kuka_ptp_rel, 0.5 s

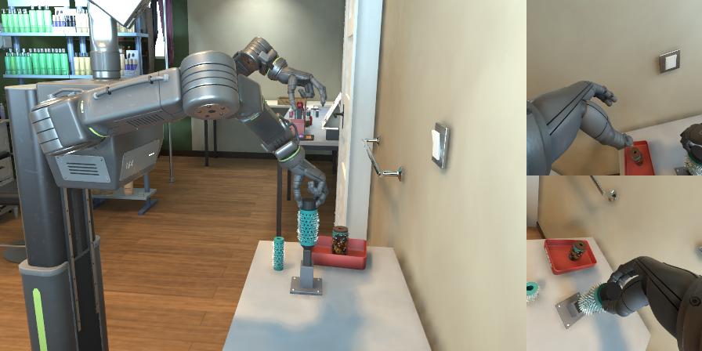R joints 108 9 -117 98 67 -48 75, 515 82 228, -1 -1 -100, 88 48 -2, 26, tips 11 19 104, 21 56 105, 5 59 105, -8 34 48, -18 34 43. L joints 112 75 -85 129 68 -70 81, 495 242 451, 33 -33 -88, -93 -29 -24, 64, tips 13 -1 104, 19 -78 105, 6 -78 105, -8 -34 55, -18 -33 50. Torso joints 783. Base. Camera 600 -982 573, -18 95 -25, 98 18 1

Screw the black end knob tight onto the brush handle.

R: PTP_REL {A1 1.01, A2 -1.98, A3 -0.90, A4 -0.58, A5 1.09, A6 -3.32, A7 6.94}
R: GRIP(28.3)
R: SET_thumb({thumb_x -3.7, thumb_y -22.0, thumb_z 6.0})
R: SET_index({index_x 1.3, index_y 10.5, index_z 2.3})
R: SET_middle({middle_x 0.9, middle_y 12.2, middle_z 4.0})
R: SET_little({little_x -0.4, little_y 0.0, little_z 0.6})
L: PTP_REL {A1 0.05, A2 -0.31, A3 0.01, A4 0.10, A5 -0.14, A6 -0.24, A7 0.32}
